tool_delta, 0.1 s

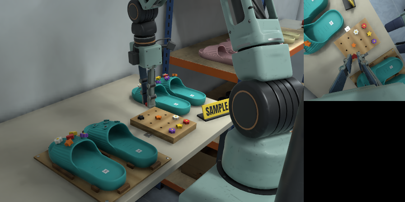R 10 443 966, 10 100 1, 50 -4 -87, 20. Base. Camera 535, 2 42 91, 100 -5 0

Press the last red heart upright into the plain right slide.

R458504483494504535480 B500500500
